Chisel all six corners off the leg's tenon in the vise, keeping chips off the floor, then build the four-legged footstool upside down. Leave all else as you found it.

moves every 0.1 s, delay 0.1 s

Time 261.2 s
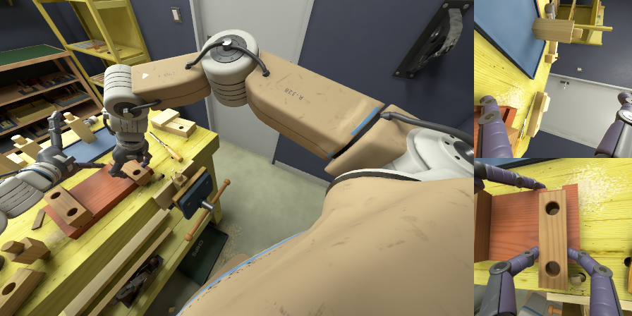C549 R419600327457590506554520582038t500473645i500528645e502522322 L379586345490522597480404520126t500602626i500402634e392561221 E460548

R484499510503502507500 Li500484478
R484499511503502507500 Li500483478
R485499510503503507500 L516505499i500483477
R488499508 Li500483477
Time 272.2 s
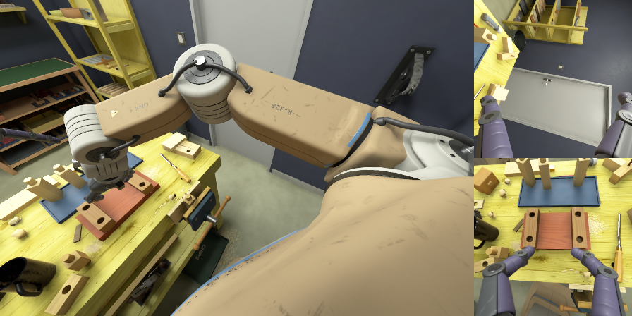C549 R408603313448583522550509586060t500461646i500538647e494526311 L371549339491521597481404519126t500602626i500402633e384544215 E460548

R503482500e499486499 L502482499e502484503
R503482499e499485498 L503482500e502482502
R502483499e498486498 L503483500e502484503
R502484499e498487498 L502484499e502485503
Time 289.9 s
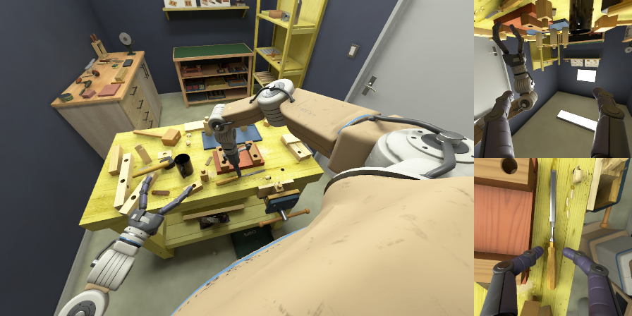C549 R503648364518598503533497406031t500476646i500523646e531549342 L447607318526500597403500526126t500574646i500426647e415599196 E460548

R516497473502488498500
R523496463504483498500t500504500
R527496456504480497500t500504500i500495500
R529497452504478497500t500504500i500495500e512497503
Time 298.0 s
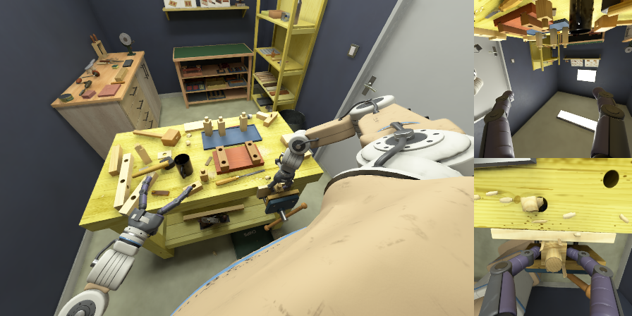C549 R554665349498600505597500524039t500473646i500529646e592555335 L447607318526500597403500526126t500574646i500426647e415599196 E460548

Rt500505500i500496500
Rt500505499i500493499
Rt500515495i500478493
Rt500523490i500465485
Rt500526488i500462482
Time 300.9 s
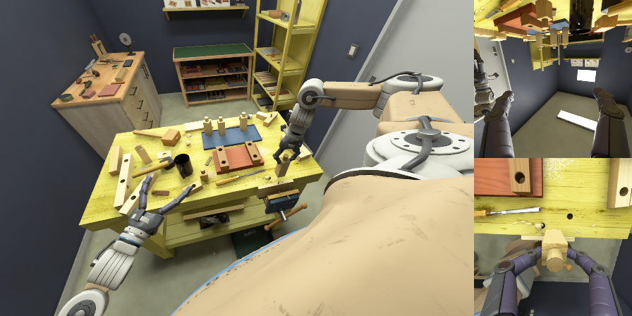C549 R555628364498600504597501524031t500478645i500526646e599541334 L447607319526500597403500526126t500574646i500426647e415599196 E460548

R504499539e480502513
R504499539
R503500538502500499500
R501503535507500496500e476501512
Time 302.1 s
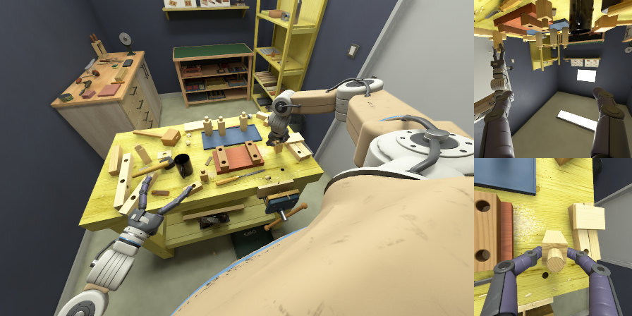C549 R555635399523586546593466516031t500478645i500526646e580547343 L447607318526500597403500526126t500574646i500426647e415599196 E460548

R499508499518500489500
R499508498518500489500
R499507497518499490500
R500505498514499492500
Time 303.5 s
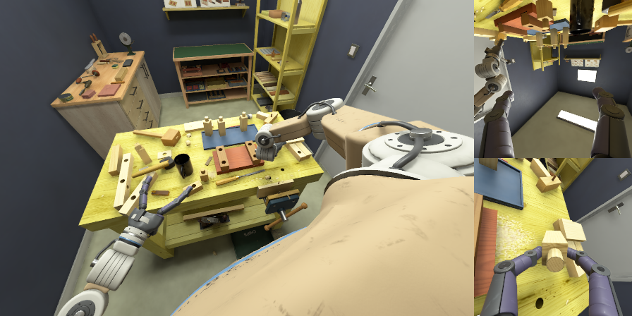C549 R554640399539557572583444500031t500478645i500526646e568560343 L447607318527500596404500527126t500572646i500428647e415599196 E460548

R486472482479501512500 L501502499500506500500t500493500i500510499
R485470481477500513500 L501501499500507500500t500494500i500511500
R484469480476500514500e514470502 L500501500500507500500t500494500i500512500
R481469478476500514500e507468503 L500502500500506500500t500494500i500512500
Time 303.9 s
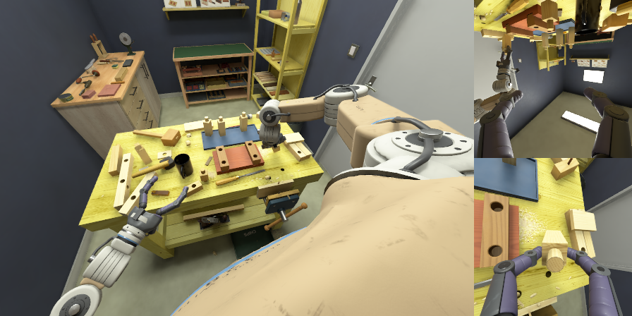C549 R549630392527581553591461514031t500478645i500526646e576550344 L448608319534500594406500534099t500559646i500443647e412597198 E460548

R478469476476499514500e504471502 L500502499500506500500t500494500i500512500
R472470473477497513500e497474503 L501502499500506500500t500493500i500512500
R466472472479496512500e489475504 L501502499500506500500t500492500i500505500e497496506
R460477471484494509500e481477505 L501502499500506500500t500492500i500505500
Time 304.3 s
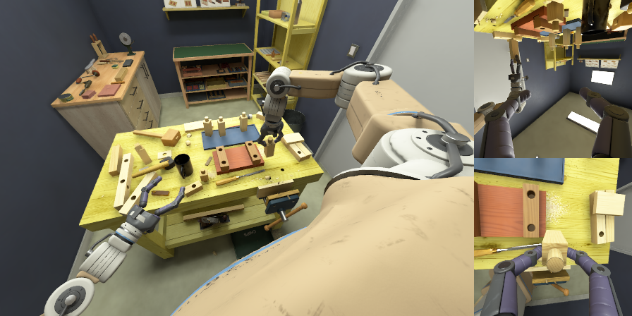C549 R539619382508597522596486525031t500478645i500526646e578538344 L448610319543500591409500543078t500551646i500457647e410595200 E460548

R456481471489493506500e475479506 L500501500500507500500t500492500
R453486471494492503500e467476505 L500501500500507500500t500497500i500501500
R452490472497491501500e462477504 L501502499500506500500t500496500i500512499
R454490472499490500500e459477501 L501502499500506500500t500496500i500501500
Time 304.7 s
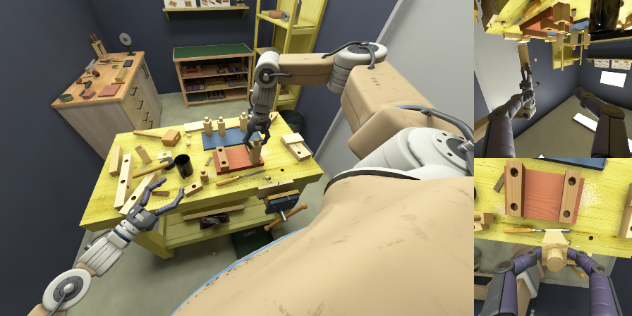C549 R520612370498600506593500536031t500478645i500526646e569528346 L448611320551500586414500551065t500542646i500461647e408593204 E460548

R452490472500490500500e456478499 L501500500501506500500t500492499i500510498
R454492473500491500500e455484496 L501502500500506500500t500498500i500495500
R453492473500491500500 L501501500500506500500
R453492472500490500500 L501502500500506500500i500494501
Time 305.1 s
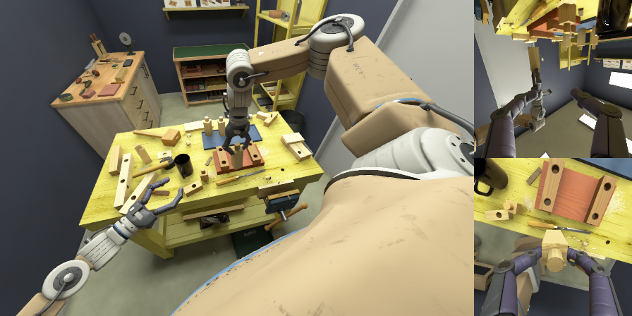C549 R501609359497600505587500548031t500478645i500526646e551519346 L449612320558500581419500558052t500536646i500468646e408591208 E460548

R453492471499490501500 L500501500500506501500
R454493469499491501500 L501502499500507501500
R455495468500492500500 L501501499500507500500
R458496466500494500500 L501501500500506500500
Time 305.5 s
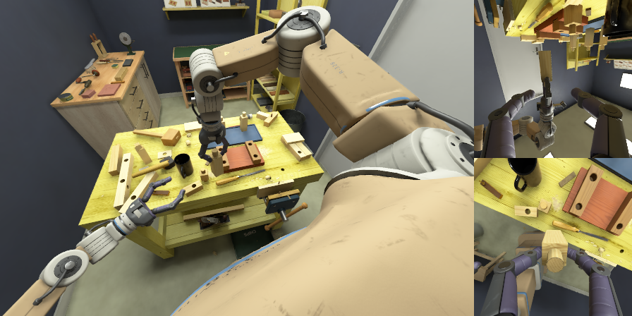C549 R480606347497600504580500560031t500478645i500526646e533517342 L450614320566500575425500566060t500538646i500462647e407587214 E460548

R461497465500495501500 L501501500500506500500
R469498470500495501500 L501500500500505500500
R479498478 L501500499500503500500
R490499488500498500500 L502499499
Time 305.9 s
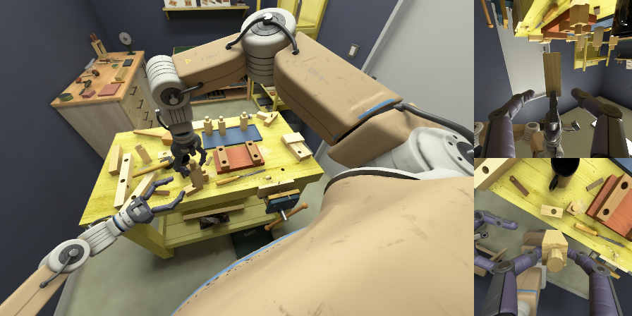C549 R464606333497600504574500567031t500478645i500526646e517517334 L450615321572499569431500572060t500538646i500462647e408584220 E460548

hold
R502498499500500501500
R502498500
Rt500525489i500460480
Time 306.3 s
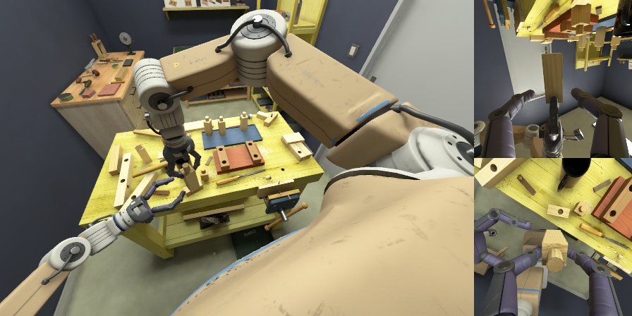C549 R461606330496600504573500568031t500478645i500526646e514517332 L451615321573499569431500573060t500538646i500462647e408584221 E460548

R501499499
hold
L501499498
R502498499 L502499498
hold
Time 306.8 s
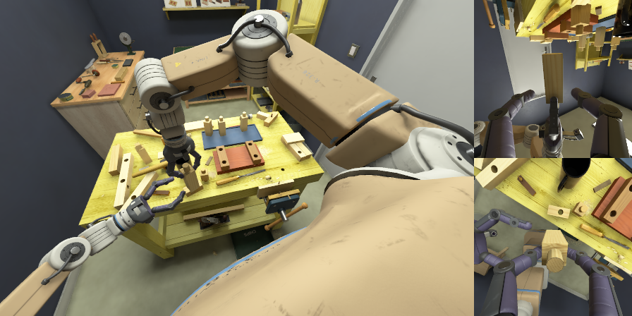C549 R461606331496600504573500568031t500478645i500526646e514517332 L451615321573500569431500573060t500538646i500462647e408584221 E460548

hold
R502499499
hold
R498499495 Lt500495500i500505500
R492498490
R488498486501500499500 L501498498t500495500i500505500
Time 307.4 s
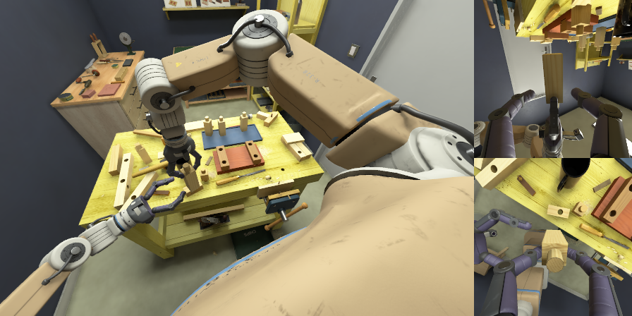C549 R461606330496600504573500568031t500478645i500526646e514518332 L451615321573500569431500573059t500538646i500463647e408584220 E460548

R487499485 Lt500495500i500505500
R486499484 Lt500495500i500505500
R487499484 Lt500495500i500505500
R491499488e487498487 Lt500494500i500505500
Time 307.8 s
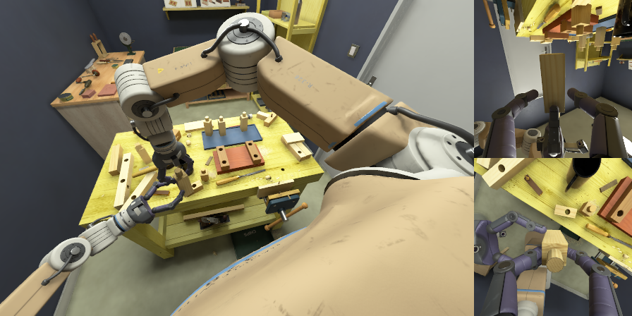C549 R455606324497600505573499568031t500478645i500526646e508518327 L451615321573499569431500573046t500531646i500469647e408584220 E460548

R496498494 Lt500495500i500505500
Lt500494500i500505500
R502499500500500500500 Lt500499500i500505500
Lt500494498i500508498
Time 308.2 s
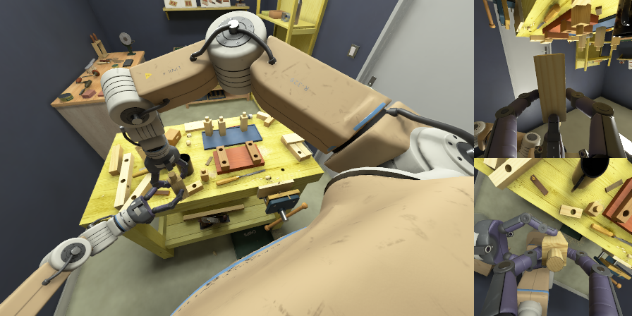C549 R452606322497600505573499568031t500478645i500526646e505517324 L451615321573499569431500573036t500526646i500474647e408584221 E460548

Lt500484494i500522492
Lt500474489i500534484
Lt500472488i500538481
Lt500472488
Rt500513496i500478493
Rt500501500i500499500
Rt500498500i500502500
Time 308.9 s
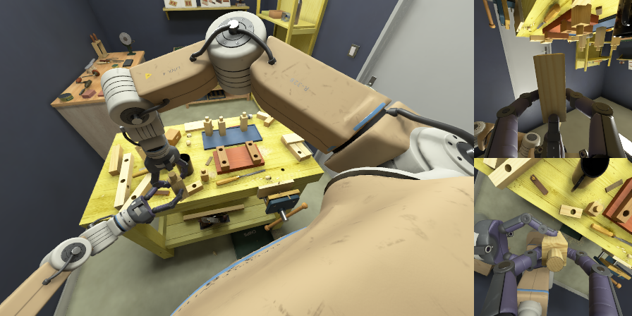C549 R452606322497600505573499568031t500478645i500526646e505517323 L451615321573500569431500573031t500524646i500476646e408584221 E460548

Rt500496500i500504500
Rt500489500i500510500
Rt500484500i500513500
Rt500488500i500509500
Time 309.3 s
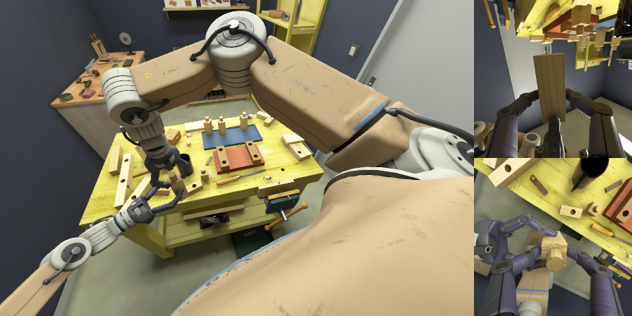C549 R452606322497600505573499568041t500472646i500530646e505517323 L451615321573500569431500573031t500524646i500476646e408584221 E460548

Rt500495500i500504500
hold
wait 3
R502494499
R502486499
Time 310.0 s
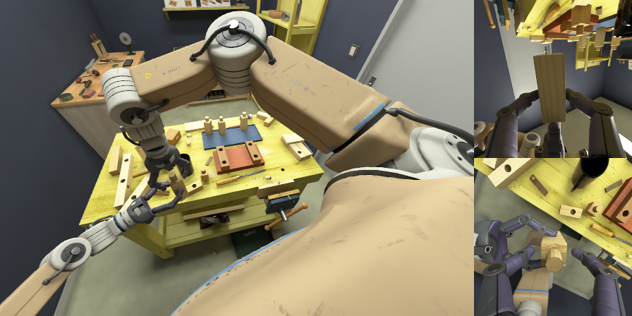C549 R452606322497600505573499568060t500461646i500538647e505517323 L451615321573500569431500573031t500524646i500476646e408584221 E460548

R501478499 L501498499495500495500
R501471499e501478491 L501498499486499487500
R502469498502498502500 L502498498477498477500
R503473498504494505500 L502498498470497469500
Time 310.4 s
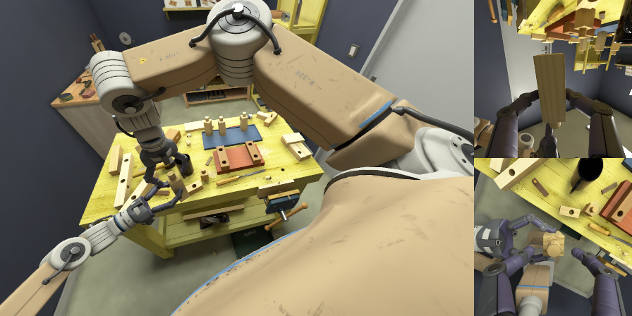C549 R452598322497600505573499568060t500461646i500538647e506511322 L451615321572499569432513572031t500524646i500476646e409584220 E460548

R504482499507490509500 L503498498465496464500
R504492500510485512500 L503498499463496463500
R504499499510485513500 L502498499464497463500
R503500499508488511500 L502498499466497461500
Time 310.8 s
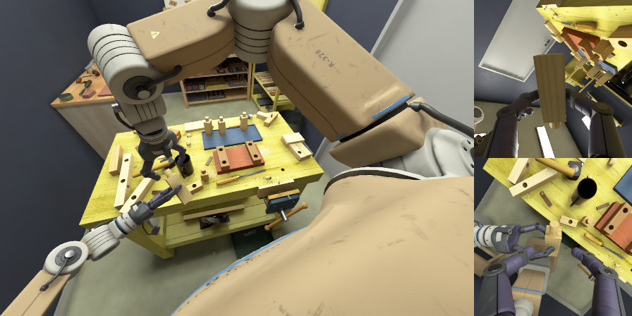C549 R452590322484598514563500578060t500461646i500538647e513504325 L451615321568499574451574546031t500524646i500476646e412589217 E460548

R502500499504493507500 L501498499467496461500
L501498498467496460500
L501498498467496460500
L501498498467497459500
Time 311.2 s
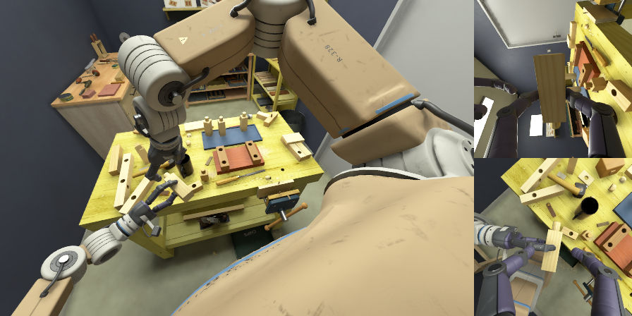C549 R452591322471594518553500585060t500461646i500538647e518504329 L451615321563499578503600499031t500524646i500476646e417594215 E460548

R501498499501500500500 L502498498469497459500
L502499499469496457500
R502499499500500500500 L502498499470496457500
L502498498471496458500
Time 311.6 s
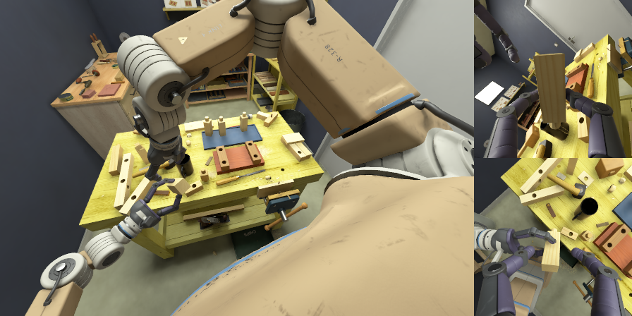C549 R452591322471594519553500585060t500461646i500538647e518504329 L451615321558499581560568458031t500524646i500476646e425598213 E460548

R501499499 L502498499474497462500
L501498499480497470500
L500499499487498480500
hold
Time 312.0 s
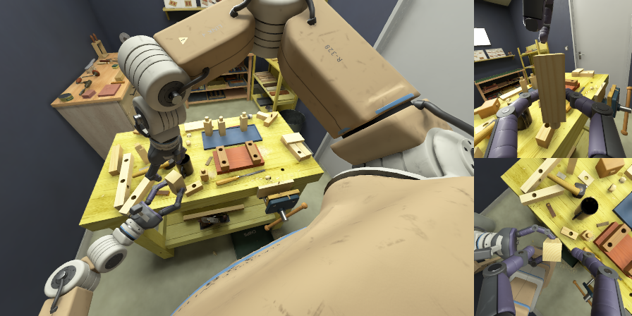C549 R452591322471594518553500585060t500461646i500538647e518504329 L451615321553500585584509447031t500524646i500476646e432601212 E460548

L501498499499500498500
hold
hold
hold
R499509499500500498500t500505500i500495500
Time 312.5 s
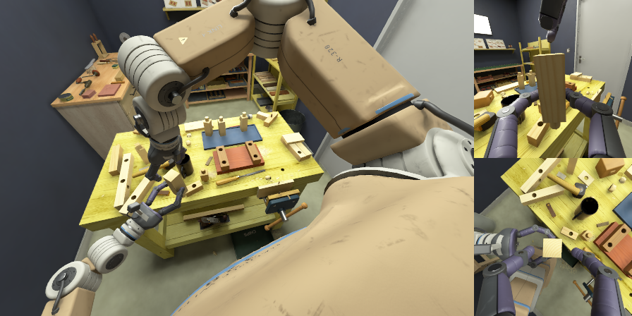C549 R452591322471594518553500585060t500461646i500538647e518504329 L451615321553500585585500447031t500524646i500476646e433601212 E460548

R498520499500500497500
R498523498t500505500i500495500
R500522499t500505500i500495500
R502521499500500500500t500505500i500495500
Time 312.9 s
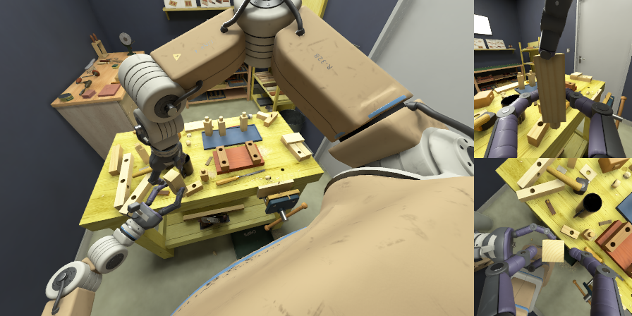C549 R451598322474595518553499585052t500466646i500534647e515508329 L451615321553500585585500447031t500524646i500476646e433601212 E460548

R503518499t500505500i500495500
R502511498t500505500i500495500
Rt500505500i500495500
Rt500505500i500495500
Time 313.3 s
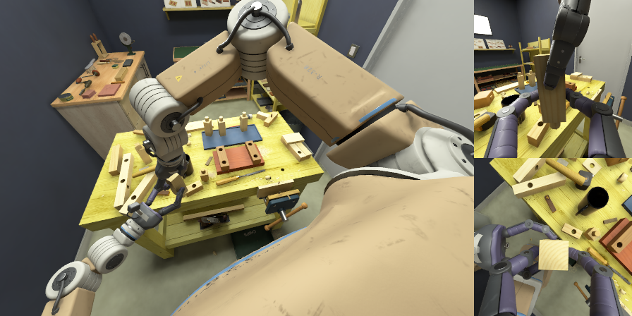C549 R452606322474595518553499585041t500472646i500529647e513513330 L451615321553500585585500447031t500524646i500476646e433601212 E460548

Rt500505500i500495500
Rt500504499i500493498
Rt500514495i500478492
Rt500523490i500465484
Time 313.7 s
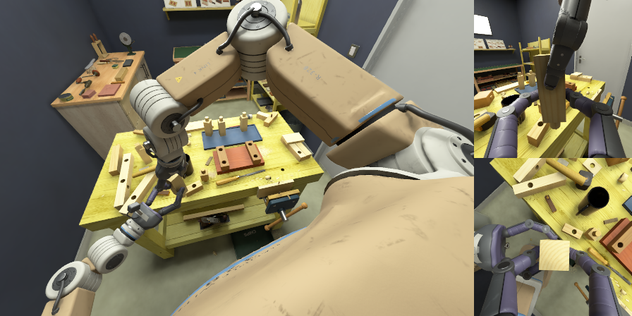C549 R452606322474595518553499585035t500475646i500527647e513514330 L451615321553500585585500447031t500524646i500476646e433601212 E460548

Rt500526488i500462481
Rt500526488i500461481 Lt500479492i500530487
Rt500526489 Lt500493498i500511497
Rt500525489 Lt500501500i500499500
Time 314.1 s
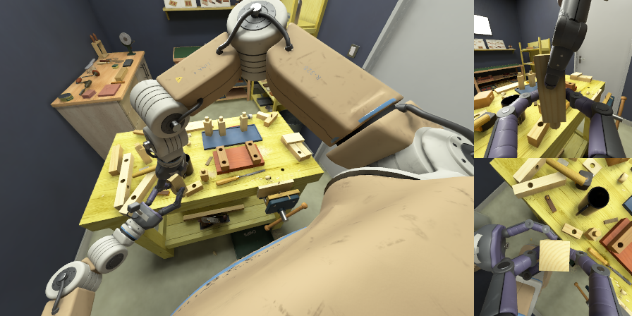C549 R452606322474595518553499585031t500477645i500525646e513514330 L451615321553499585585500447034t500525646i500475646e433601212 E460548

Lt500503500i500497500
Lt500505500i500495500
Lt500514500i500487500
hold
Lt500509500i500492500
Lt500502500
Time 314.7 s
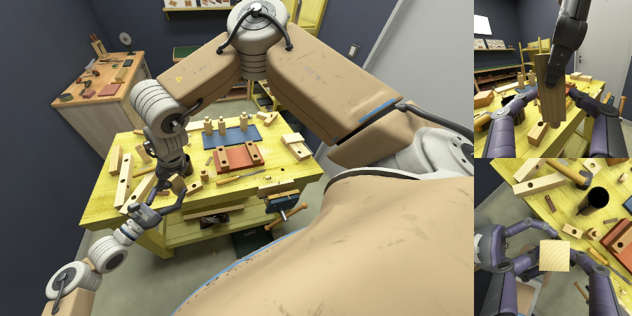C549 R452606322474595518553499585031t500477645i500525646e513514330 L451615321553500585585500447055t500536646i500465646e433601212 E460548

hold
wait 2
R502499501
R508499511
R516498523
